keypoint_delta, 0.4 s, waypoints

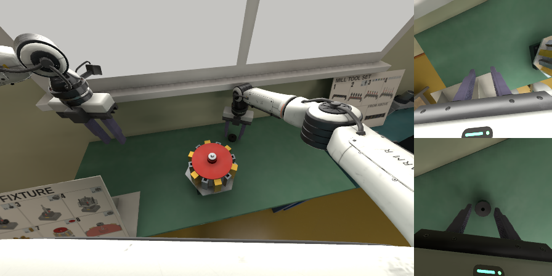R 137 567 460, 0 100 -1, 96 0 -28, 62. L -311 368 281, -1 100 0, 100 1 -2, 42. Base. Head 1 52. Camera 605, 0 79 62, 100 0 0

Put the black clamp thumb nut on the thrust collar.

R501519499537499490461499512 L500500500 B500500500
